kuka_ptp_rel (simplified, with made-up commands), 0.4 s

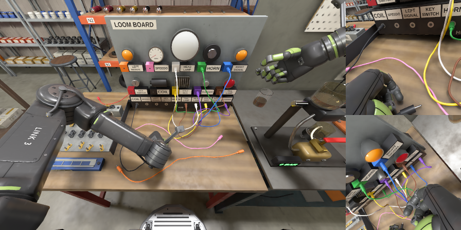R joints 74 66 -38 95 -70 89 -73, 476 -264 349, 4 96 -27, 50 -25 -83, 11, tips 17 28 106, 18 65 108, 6 43 75, -10 41 66, -22 39 60. L joints 89 17 -121 123 -144 91 -14, 411 38 8, 25 -31 -92, -77 -64 1, 11, tips 17 -28 106, 18 -65 108, 7 -43 74, -10 -41 66, -21 -39 60. Torso joints 431. Base. Head 0 47. Camera 103 -2 540, 68 0 -73, 0 -100 0

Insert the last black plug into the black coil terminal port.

R: GRIP(11.3)
L: PTP_REL {A1 -1.17, A2 -0.29, A3 -0.88, A4 -0.98, A5 -1.33, A6 -0.46, A7 0.40}
L: GRIP(11.3)
